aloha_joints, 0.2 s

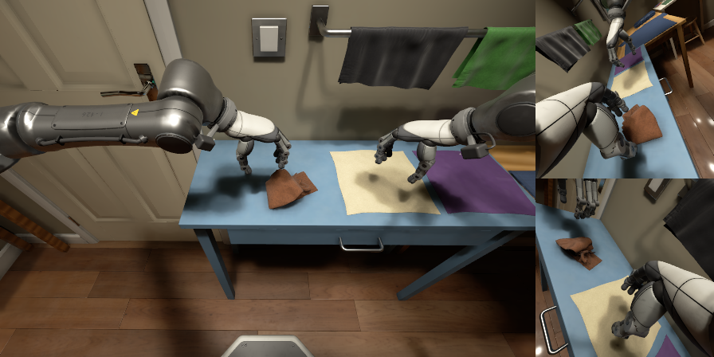R joints 34 88 -27 119 -91 57 -172, 504 -304 952, 1 0 -100, 84 54 0, 64, tips 12 11 134, 25 91 135, 6 92 136, -11 91 131. L joints 72 55 -64 134 72 -55 25, 507 6 957, 3 -8 -100, -31 95 -8, 61, tips 12 -12 134, 25 -90 135, 7 -89 135, -11 -90 131. Torso joints 632. Base. Head 0 48. Camera 133 -2 1329, 67 0 -75, 0 -100 0
[1.252, 0.960, -1.109, 2.335, 1.255, -0.954, 0.441, 0.59, 0.012, -0.012, 0.134, 0.025, -0.090, 0.135, 0.007, -0.089, 0.135, -0.011, -0.090, 0.131, 0.602, 1.544, -0.473, 2.070, -1.592, 0.998, -3.005, 0.62, 0.012, 0.011, 0.134, 0.025, 0.091, 0.135, 0.006, 0.092, 0.136, -0.011, 0.091, 0.131, 0.632, 0.000, 0.000, 0.000, -0.001, 0.837]

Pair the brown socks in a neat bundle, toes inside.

[1.182, 0.949, -1.111, 2.341, 1.150, -0.909, 0.470, 0.59, 0.013, -0.013, 0.134, 0.025, -0.089, 0.135, 0.007, -0.090, 0.135, -0.011, -0.089, 0.131, 0.602, 1.544, -0.473, 2.070, -1.592, 0.998, -3.005, 0.62, 0.013, 0.011, 0.134, 0.025, 0.092, 0.135, 0.006, 0.092, 0.135, -0.011, 0.092, 0.131, 0.632, 0.000, 0.000, 0.000, -0.001, 0.836]
